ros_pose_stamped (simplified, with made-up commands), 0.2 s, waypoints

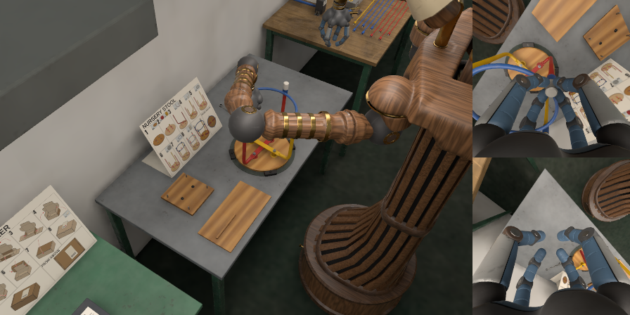R 540 -474 388, 0 0 -100, 4 100 0, 40, tips 0 -30 179, 30 0 179, 0 30 179, -30 0 179. L 626 191 328, 1 0 -100, 0 100 0, 17, tips 0 18 178, 18 0 178, -1 -19 178, -19 0 178. Base. Camera -38 1306 1579, 35 -55 -75, -84 -54 1
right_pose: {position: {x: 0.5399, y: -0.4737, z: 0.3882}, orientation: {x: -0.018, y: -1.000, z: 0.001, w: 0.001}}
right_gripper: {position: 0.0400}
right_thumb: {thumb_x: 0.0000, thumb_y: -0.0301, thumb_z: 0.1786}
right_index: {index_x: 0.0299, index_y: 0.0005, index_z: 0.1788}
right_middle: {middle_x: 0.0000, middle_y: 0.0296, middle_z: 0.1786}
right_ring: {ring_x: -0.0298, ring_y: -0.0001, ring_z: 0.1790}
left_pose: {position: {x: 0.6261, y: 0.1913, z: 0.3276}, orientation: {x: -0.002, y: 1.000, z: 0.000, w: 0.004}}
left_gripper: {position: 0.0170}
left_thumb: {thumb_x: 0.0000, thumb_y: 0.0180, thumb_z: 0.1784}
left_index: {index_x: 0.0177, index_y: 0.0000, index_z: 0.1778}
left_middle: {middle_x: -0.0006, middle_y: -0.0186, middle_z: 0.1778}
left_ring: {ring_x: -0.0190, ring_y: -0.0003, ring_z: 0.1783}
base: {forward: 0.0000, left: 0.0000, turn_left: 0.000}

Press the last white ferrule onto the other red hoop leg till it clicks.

right_pose: {position: {x: 0.5395, y: -0.4739, z: 0.3883}, orientation: {x: -0.018, y: -1.000, z: 0.001, w: 0.000}}
right_gripper: {position: 0.0403}
right_thumb: {thumb_x: 0.0000, thumb_y: -0.0302, thumb_z: 0.1787}
right_index: {index_x: 0.0302, index_y: 0.0005, index_z: 0.1790}
right_middle: {middle_x: 0.0000, middle_y: 0.0297, middle_z: 0.1790}
right_ring: {ring_x: -0.0301, ring_y: -0.0001, ring_z: 0.1792}
left_pose: {position: {x: 0.6192, y: 0.1906, z: 0.3257}, orientation: {x: 0.000, y: 1.000, z: -0.001, w: 0.000}}
left_gripper: {position: 0.0021}
left_thumb: {thumb_x: 0.0000, thumb_y: -0.0089, thumb_z: 0.1602}
left_index: {index_x: -0.0184, index_y: 0.0006, index_z: 0.1512}
left_middle: {middle_x: 0.0014, middle_y: 0.0184, middle_z: 0.1508}
left_ring: {ring_x: 0.0189, ring_y: 0.0006, ring_z: 0.1503}
base: {forward: -0.0001, left: 0.0000, turn_left: 0.000}
